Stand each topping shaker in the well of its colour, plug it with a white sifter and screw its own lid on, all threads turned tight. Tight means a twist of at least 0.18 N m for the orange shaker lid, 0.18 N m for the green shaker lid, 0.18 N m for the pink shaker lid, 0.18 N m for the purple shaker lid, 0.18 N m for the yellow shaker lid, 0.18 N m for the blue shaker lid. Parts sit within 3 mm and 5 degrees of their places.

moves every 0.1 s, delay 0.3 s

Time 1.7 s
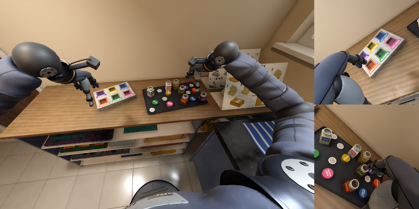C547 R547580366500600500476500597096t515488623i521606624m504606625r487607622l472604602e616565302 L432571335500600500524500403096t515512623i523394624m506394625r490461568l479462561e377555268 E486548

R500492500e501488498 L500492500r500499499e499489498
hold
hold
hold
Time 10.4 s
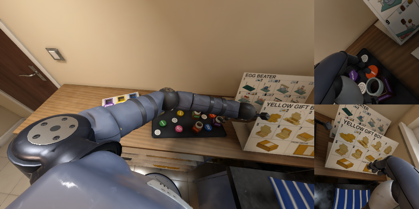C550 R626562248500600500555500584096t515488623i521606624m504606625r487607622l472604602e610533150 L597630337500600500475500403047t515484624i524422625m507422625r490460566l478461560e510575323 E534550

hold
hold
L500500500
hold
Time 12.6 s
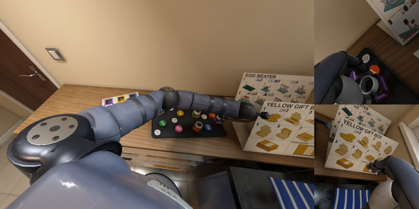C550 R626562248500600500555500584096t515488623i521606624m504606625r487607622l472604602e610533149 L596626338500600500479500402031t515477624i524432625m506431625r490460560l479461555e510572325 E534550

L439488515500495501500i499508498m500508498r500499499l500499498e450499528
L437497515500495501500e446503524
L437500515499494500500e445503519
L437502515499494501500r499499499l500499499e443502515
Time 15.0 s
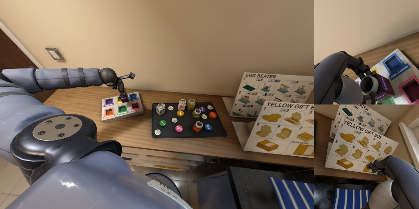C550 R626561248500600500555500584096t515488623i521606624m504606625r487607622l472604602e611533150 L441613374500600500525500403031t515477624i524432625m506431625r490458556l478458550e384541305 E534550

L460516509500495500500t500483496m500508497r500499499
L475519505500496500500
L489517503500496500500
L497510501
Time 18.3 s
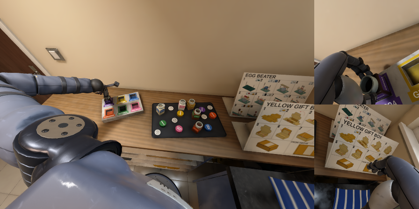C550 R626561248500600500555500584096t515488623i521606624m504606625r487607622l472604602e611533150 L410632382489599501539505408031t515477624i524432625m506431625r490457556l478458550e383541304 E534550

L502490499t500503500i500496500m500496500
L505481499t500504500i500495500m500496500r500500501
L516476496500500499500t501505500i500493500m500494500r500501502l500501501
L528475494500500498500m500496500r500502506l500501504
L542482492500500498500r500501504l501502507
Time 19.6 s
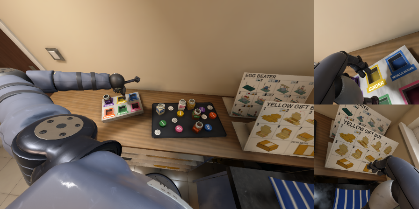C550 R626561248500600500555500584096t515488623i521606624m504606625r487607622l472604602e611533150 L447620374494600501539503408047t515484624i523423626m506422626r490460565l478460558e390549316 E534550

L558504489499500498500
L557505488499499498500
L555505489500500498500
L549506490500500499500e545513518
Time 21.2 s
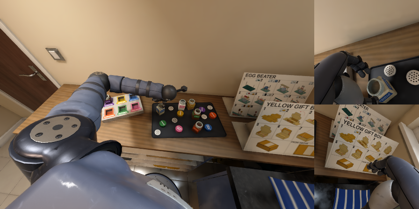C550 R626561248500600500555500584096t515488623i521606624m504606625r487607622l472604602e611533150 L507627363500600500540500408047t515484624i523423626m506422626r490460566l479461559e437570344 E534550

L500510500
L500506500
L500503500
hold
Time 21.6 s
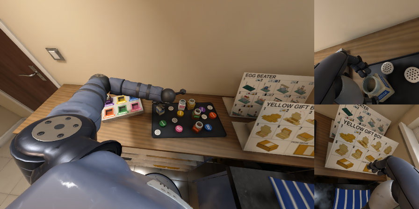C550 R626561248500600500555500584096t515488623i521606624m504606625r487607622l472604602e611533150 L507633363500600500540500408047t515484624i523423626m506422626r490460566l479461559e437572343 E534550

hold
Lt500496500i500504500m500505500
Lt500495500i500505500
Lt500495500i500505500m500506500
L500500499t500495500i500505500m500506500
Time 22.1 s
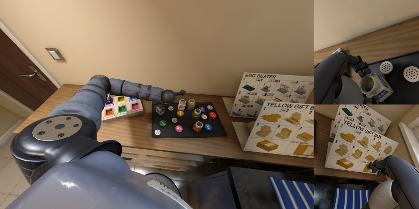C550 R626561248500600500555500584096t515488623i521606624m504606625r487607622l472604602e611533150 L507634363500600500540500408047t515484624i523423626m506422626r490460566l479461559e437573343 E534550

Lt500496500i500505500m500506500
Lt500496500i500505500m500506500
Lt500497499i500502499m500502499
Lt500490498i500504499m500504498r500500498l500500499
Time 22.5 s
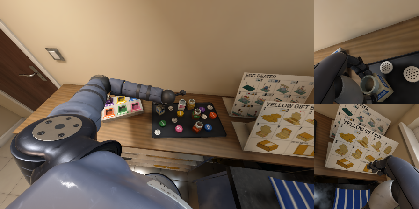C550 R626561248500600500555500584096t515488623i521606624m504606625r487607622l472604602e611533150 L507634363500600500540500408034t515479625i523429626m506430626r490460566l479461559e437573343 E534550

Lt501483496i499506498m500507497r500500497l500500497
Lt501482496i499507498m500508497l501500497
L499499501t501482496i499509498m500509497r500500497
L496492503500501500500r500500497l501499498
L490484506500502500500l501499498
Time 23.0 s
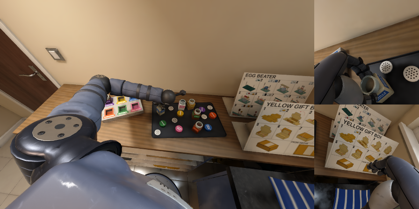C550 R626561248500600500555500584096t515488623i521606624m504606625r487607622l472604602e611533150 L507634362500600500540500408032t515478624i524431625m506431625r490460565l479461558e437573343 E534550

L479480513500504500500t502483496r500500497l500500498
L468480520500505500500m499509497l500500498
L458482525500506500500r500499497l500500498
L452485529500506500500e452475482
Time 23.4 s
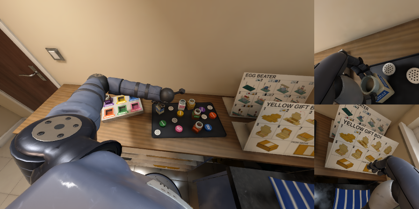C550 R626561248500600500555500584096t515488623i521606624m504606625r487607622l472604602e610533150 L504631364500600500539500408031t515477624i524431625m507431625r490460561l479460555e434571343 E534550

L449488531500506500500r500499498l500499498
L449490532500506500500
L449492531500506500500
L450493530500506500500r500499499l500499499
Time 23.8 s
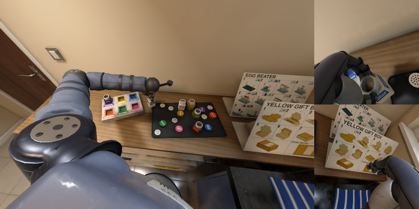C550 R626561248500600500555500584096t515488623i521606624m504606625r487607622l472604602e611533150 L487623374500600500531500405031t515477624i524431625m506432625r490459558l479460553e416562337 E534550

L456496526500506500500
L464500522501506500500
L476506515501505500500r499499499
L486510509500503500500
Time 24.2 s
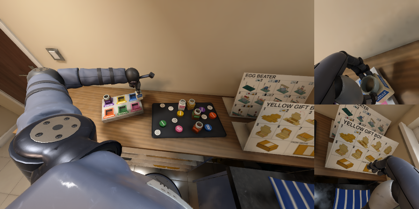C550 R626562248500600500555500584096t515488623i521606624m504606625r487607622l472604602e611533150 L465620388500600499522499402031t515477624i524431625m506432625r490459557l478459551e400554326 E534550

L494507504
hold
hold
hold
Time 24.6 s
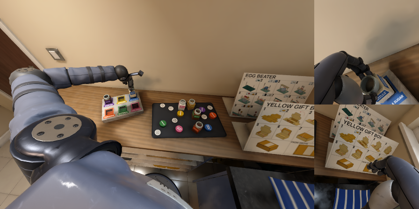C550 R626562248500600500555500584096t515488623i521606624m504606625r487607622l472604602e611533150 L453622395500600500514500401031t515477624i524431625m506432625r490458556l478458551e395552322 E534550

hold
L500500499501501500500
L500502500501502500500
L500504500501502500500
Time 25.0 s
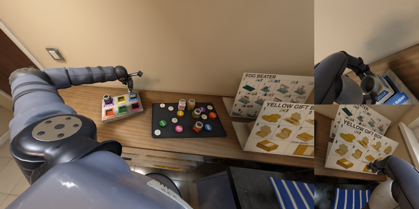C550 R626562248500600500555500584096t515488623i521606624m504606625r487607622l472604602e611533150 L453623396500600500514500401031t515477624i524431625m506432625r490458556l478458551e395552322 E534550

L501505500502502500500
L501505500
L500505500
L500505500
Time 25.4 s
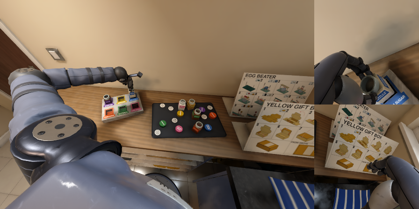C550 R626562248500600500555500584096t515488623i521606624m504606625r487607622l472604602e611533150 L453624396500600501512501401031t515477624i524431625m506432625r490458556l478458551e395552321 E534550

L500505500
L500505500
L500505499
L500505499
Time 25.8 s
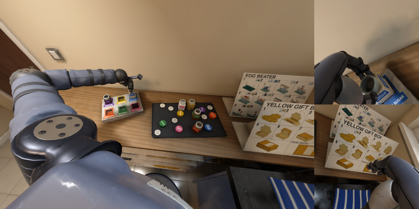C550 R626562248500600500555500584096t515488623i521606624m504606625r487607622l472604602e611533150 L453626396500600502511502401031t515477624i524431625m506432625r490458556l478458551e395553322 E534550

L500505500
L500505500
L500505500
L500505500
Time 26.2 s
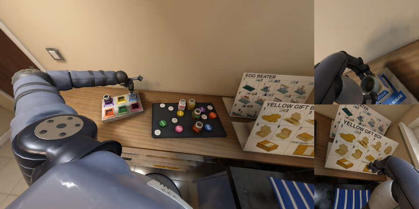C550 R626562248500600500555500584096t515488623i521606624m504606625r487607622l472604602e611533150 L453629396500600502511502401031t515477624i524431625m506432625r490458556l478458551e396553322 E534550

L500505499
hold
hold
L500501500t501491498i499505499m500504499
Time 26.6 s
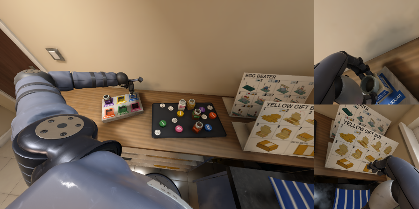C550 R626562248500600500555500584096t515488623i521606624m504606625r487607622l472604602e611533150 L453631396500600502511502401031t515477624i524431625m506432625r490458556l478458551e396554323 E534550

L500500500t500501500i500501500m500501500
L501499500t500502500i500498500m500498500
L501497500t500502500i500497500m500497500
L503489499t500503500i500496500m500496500
L507479498t500506500i500493500m500492500r500501502l500501501
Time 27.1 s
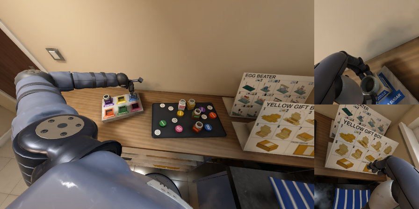C550 R626562248500600500555500584096t515488623i521606624m504606625r487607622l472604602e611533150 L453632396500600502511502401033t515479624i524430626m506431626r490458556l478458551e396554323 E534550

L520474495t500504500m500494500r501503503l501502505
L535475491r500501506l500501504
L549484488r500501504l501502504e522506521
L559493486499500500500r500500503l501501504
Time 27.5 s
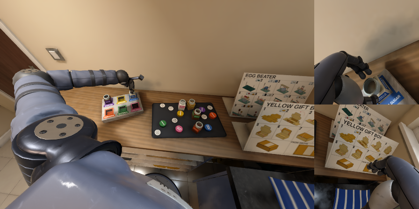C550 R626562248500600500555500584096t515488623i521606624m504606625r487607622l472604602e611533150 L455626395500600503511503401044t515483624i524424626m506424626r490458557l478459551e396553322 E534550

L563499485r500500502l501501504
L563503484r500500502l500499503
L563505484r500500502l500500502
L563505484499500500500r500500502l500500501e553514523
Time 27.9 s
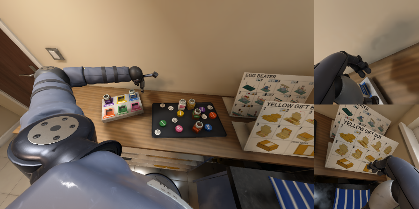C550 R626561248500600500555500584096t515488623i521606624m504606625r487607622l472604602e611533150 L478619389500600502511502401047t515484624i524422625m506422626r490460562l479461557e405556331 E534550

L563504484r500500502e556513519
L563504485e558512515
L563505484e559511510
L561505485e559510505
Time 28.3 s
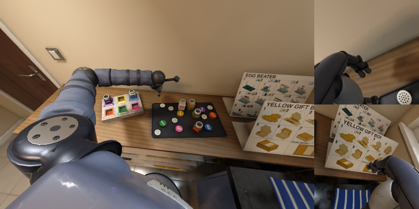C550 R626561248500600500555500584096t515488623i521606624m504606625r487607622l472604602e611534150 L506621382500600501511501401047t515484624i524422625m506422626r490460565l478461560e426563342 E534550

L554506486499500500500e553508501
L544507488e545506498
L532507492
L520508495
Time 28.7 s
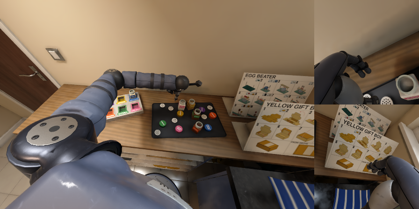C550 R626562248500600500555500584096t515488623i521606624m504606625r487607622l472604602e610533150 L533624376500600500511500401047t515484624i524422625m506422626r490460566l478461560e452568347 E534550

L508506497
L502502499
hold
hold
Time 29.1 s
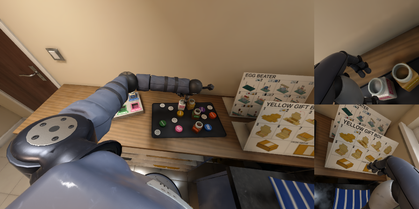C550 R626561248500600500555500584096t515488623i521606624m504606625r487607622l472604602e610533150 L546627372500600500511500401047t515484624i524422625m506422626r490460566l478461560e467570346 E534550

L499505501
L499510501501500499500
L499513501
L499513500500500500500
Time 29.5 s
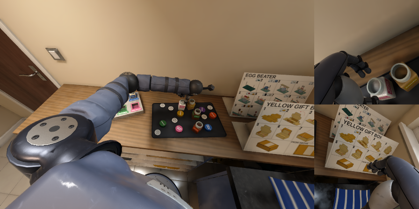C550 R626561248500600500555500584096t515488623i521606624m504606625r487607622l472604602e611533150 L546627372500600500511500401047t515484624i524422625m506422626r490460566l478461560e468571345 E534550

L499510500
L500507500
hold
hold
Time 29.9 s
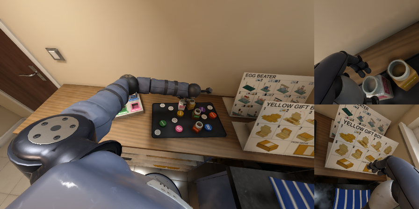C550 R626561248500600500555500584096t515488623i521606624m504606625r487607622l472604602e611533150 L546633373500600500511500401047t515484624i524422625m506422626r490460566l478461560e468573344 E534550

hold
Lt500495500i500505500m500505500
hold
L500500500t500495500i500505500m500506500
Lt500496500i500505500m500501500
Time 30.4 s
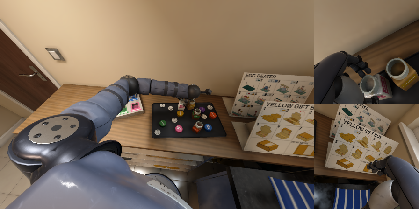C550 R626561248500600500555500584096t515488623i521606624m504606625r487607622l472604602e611533150 L546634373500600500511500401047t515484624i524422625m506422626r490460566l478461560e468574344 E534550

Lt500496500i500505500
Lt500501500i500505500
hold
Lt500493499i499503499m500504499
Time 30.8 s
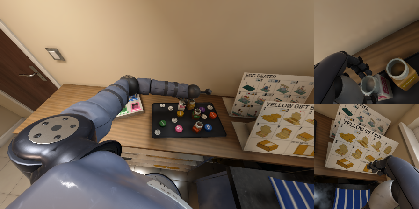C550 R626561248500600500555500584096t515488623i521606624m504606625r487607622l472604602e611533150 L546634373500600500511500401036t516479625i524429626m506427626r490460566l478461560e468574344 E534550

Lt501485497i499505498m500507498r500500497l501500497
Lt501488498i499503499m500505499
L496496500500499500500t500488498i499505499m500505499r500500497
L491488500500498500500m500506499r500500497l501499497
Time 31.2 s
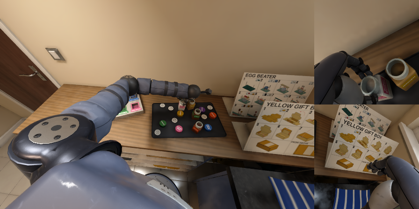C550 R626561248500600500555500584096t515488623i521606624m504606625r487607622l472604602e611533150 L546634373500600500511500401034t515479624i524432625m506428625r490460566l479461559e468574344 E534550

L480482500500496500500t501488497i499509498m500505498
L464481500500494500500m500506498r500500497l500500498e469489506
L450484499500493500500t501486497i499510498r500500497l500500498e457490504
L440489499500492500500t502484496i499510498m500506498l500500498e449490501
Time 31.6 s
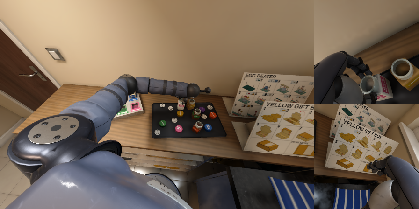C550 R626561248500600500555500584096t515488623i521606624m504606625r487607622l472604602e610533150 L543631373500600501513501401031t515476624i524430625m506430625r490460561l479461555e466574345 E534550

L436493499499492500500t502483496m500507498r500499498l500499498
L435494500499492500500
L435495499500492500500i499510497l500499499
L435495499500492501500r499499499l500499499
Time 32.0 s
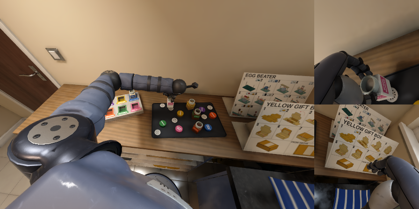C550 R626561248500600500555500584096t515488623i521606624m504606625r487607622l472604602e611533150 L520625372500600501524501403030t515476624i524431626m506431625r490460558l479460553e449569346 E534550

L435495499499492501500
L436495499499492500500
L441496499500493500500t502482496r500498499l500499499
L448498499500493501500
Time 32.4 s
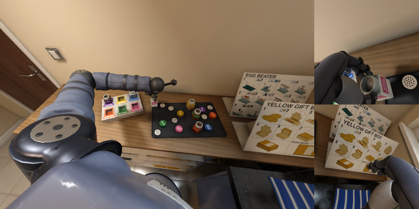C550 R626561248500600500555500584096t515488623i521606624m504606625r487607622l472604602e611533150 L491623372500600501536500407030t515476624i524432625m506431625r490459557l478459552e423565340 E534550

L459500499500493501500
L472502500500494500500
L484503500499496500500
L494501500
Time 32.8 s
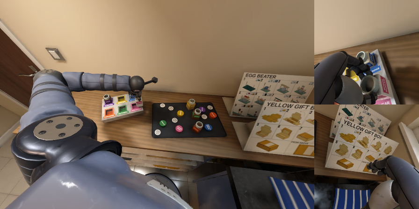C550 R626561248500600500555500584096t515488623i521606624m504606625r487607622l472604602e611533150 L467622371500600500546500411030t515476624i524432625m506431625r490457556l478458551e403558329 E534550

L499500500500499501500
hold
hold
L500500500
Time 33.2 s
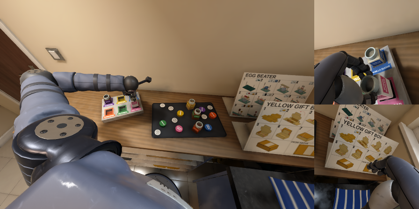C550 R626561248500600500555500584096t515488623i521606624m504606625r487607622l472604602e611533150 L460622371500600500551500414030t515476624i525432625m506431625r490457556l478458551e398555325 E534550

L501503500501499502500
L501505500501498503500
L501505500
L501505500500500501500
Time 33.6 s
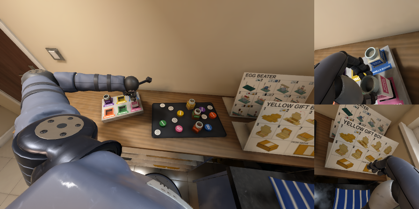C550 R626561248500600500555500584096t515488623i521606624m504606625r487607622l472604602e611533150 L460623371499600500551501414030t515476624i525432625m506431625r490457556l478458551e399555325 E534550

L500505500t503483495e504499503
L499505500
L500505500
L500505499
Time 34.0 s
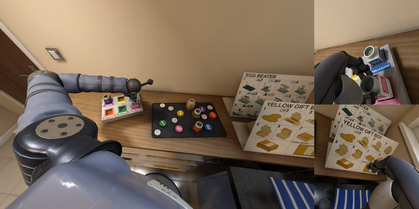C550 R626561248500600500555500584096t515488623i521606624m504606625r487607622l472604602e611533150 L461625371496600501552502415030t515476624i525432625m506431625r490457556l478458551e400557326 E534550

L500505500
L500505500
L500506499
L500505500
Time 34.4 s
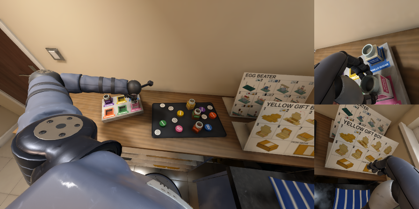C550 R626561248500600500555500584096t515488623i521606624m504606625r487607622l472604602e611533150 L461628371496600501552503415030t516476624i525431625m506431625r490457556l478458551e401557327 E534550

L500505500
L500505500
L500504500
hold
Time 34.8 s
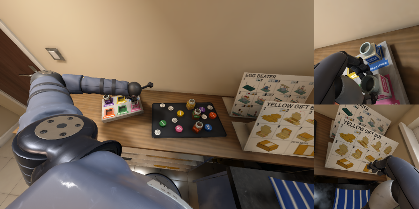C550 R626561248500600500555500584096t515488623i521606624m504606625r487607622l472604602e611533150 L461630371496600501552502415030t516476624i525431625m506431625r490457556l478458551e402558327 E534550

hold
hold
Lt501487497i498508498m500504499
L500500500t500496500i499503500m500502500
L500499500t500501500i500499500m500499500
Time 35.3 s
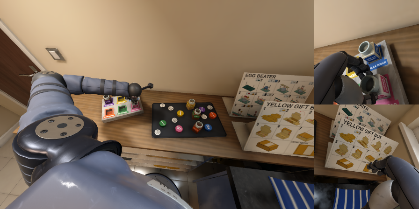C550 R626561248500600500555500584096t515488623i521606624m504606625r487607622l472604602e611533150 L461632372496600501552503415030t516476624i524432625m506431625r490457556l478458551e402558328 E534550

L500498500t500502500i501498500m500498500
L502490500500501500500t500503500i500497500m500497500
L506480500500502500500t500504500i500496500m500496500
L518475500500503500500t500505500i500493500m500493500r500502504l500502503
L532475500500504500500i500495500m500495500r500501504l500501503
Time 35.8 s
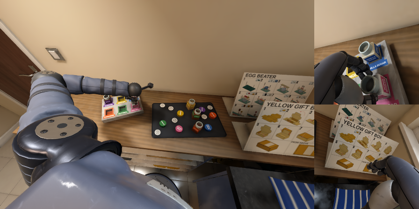C550 R626561248500600500555500584096t515488623i521606624m504606625r487607622l472604602e611533150 L461631371496600501552502415035t516479624i525429625m506429625r490457556l478458551e402558327 E534550

L546483501500504499500i499497500r500502507l501502506
L555491502500504499500l501501503
L560498502500504500500r500500503e550513527
L561502502500504500500r500500502l500500502
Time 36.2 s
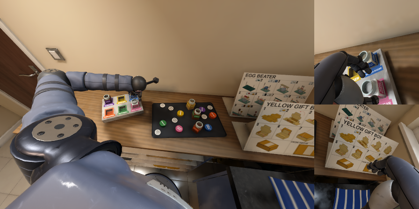C550 R626561248500600500555500584096t515488623i521606624m504606625r487607622l472604602e611533150 L471620372497600501548502412046t515483624i524423626m506423625r490458559l478459553e405558331 E534550

L561503501500504499500r500500502
L561504501500504499500
L561504501500505499500r500500502l500500502e555507511
L561504501500505499500
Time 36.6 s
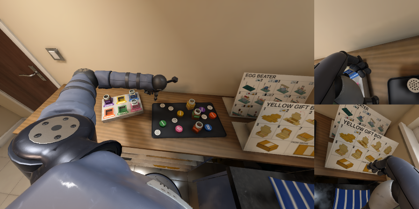C550 R626561248500600500555500584096t515488623i521606624m504606625r487607622l472604602e611533150 L497620372497600501542502409046t516484624i524423625m506422625r490459564l478460557e426564341 E534550

L561503501500504499500
L560504501500504499500t499500500
L559504501500505499500l501501500
L558504501500505498500e552498492
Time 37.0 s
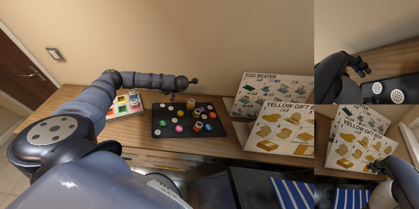C550 R626561248500600500555500584096t515488623i521606624m504606625r487607622l472604602e611533150 L525622373498600500536501407046t516484624i524423625m506422625r490459566l478460559e451568347 E534550

L551505501500504498500
L541506501501504499500
L529507501501503500500
L518507501501503500500
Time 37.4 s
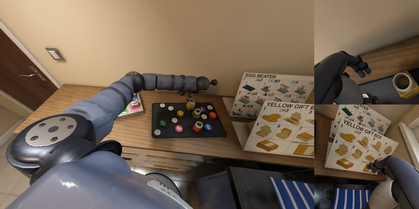C550 R626561248500600500555500584096t515488623i521606624m504606625r487607622l472604602e611534150 L551624374500600500530500404046t515484624i524423625m506422625r490459566l479461559e475570344 E534550

L508505501
hold
L500501500500500499500
hold
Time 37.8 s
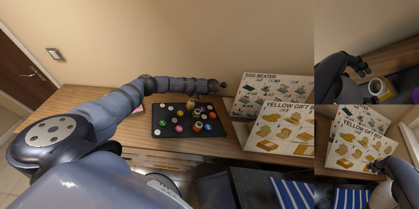C550 R626561248500600500555500584096t515488623i521606624m504606625r487607622l472604602e610533150 L562627374499600500525501403046t515484624i524423625m506422625r490459566l479461559e488570340 E534550

hold
L499505500
L499510500
L499513500
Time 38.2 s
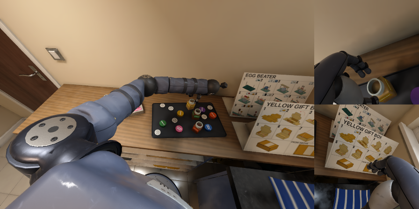C550 R626561248500600500555500584096t515488623i521606624m504606625r487607622l472604602e611533150 L563627374500600500525500403046t515484624i524423625m506422625r490459566l479461559e489571340 E534550

L500513499
L500510500
L500507500
L500504500
